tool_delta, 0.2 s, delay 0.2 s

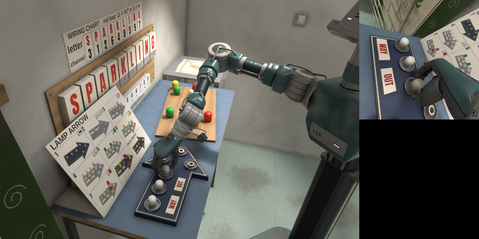R -28 695 721, -1 100 1, -85 0 -53, 34, tips 15 23 124, 24 71 125, 7 72 125, -10 40 63, -21 39 59. Base. Camera 758, 2 55 83, 100 -3 0

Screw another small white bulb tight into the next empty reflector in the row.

R497501501500501444501t500500500i500500500m500500499r500500503l500500501 B500500500
